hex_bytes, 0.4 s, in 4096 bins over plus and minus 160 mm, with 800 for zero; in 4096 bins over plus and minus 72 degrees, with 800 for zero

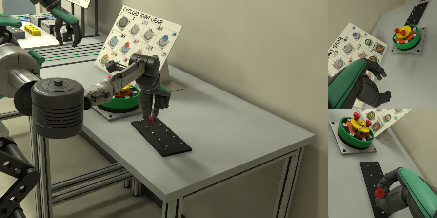R -7 528 1096, 0 100 -1, 32 1 95, 18, tips 15 30 124, 24 63 125, 6 62 126, -10 42 56, -22 42 51. L -339 447 1546, 0 100 0, -100 0 10, 36, tips 15 -21 125, 24 -72 126, 6 -72 125, -10 -40 66, -21 -39 59. Base. Camera 1469, 3 41 91, 100 -7 0

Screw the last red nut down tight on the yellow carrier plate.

B2EB6B6E28097FE5BDF888008008008008008008008008008008008008008008008008008008008008009F0800800800800800800800800800800800800800800800800800800
